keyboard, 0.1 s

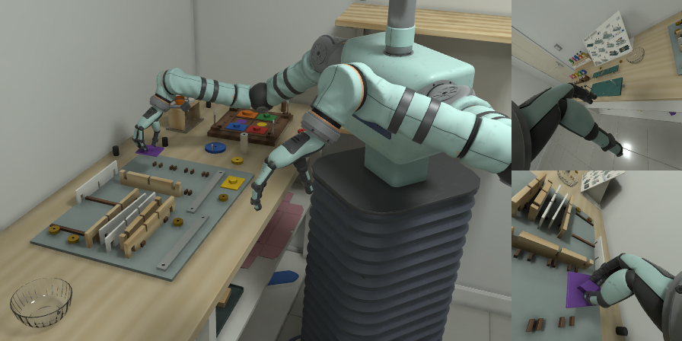R -309 723 1478, -1 100 0, -80 0 -61, 17, tips 12 24 104, 18 52 106, 3 54 105. L 54 466 775, 0 100 0, 91 0 42, 81, tips 13 10 103, 18 -89 104, 3 -90 105. Base. Camera 828, 1 48 88, 100 -2 0

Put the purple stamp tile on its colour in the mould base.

R> d13 r5 w18 x15
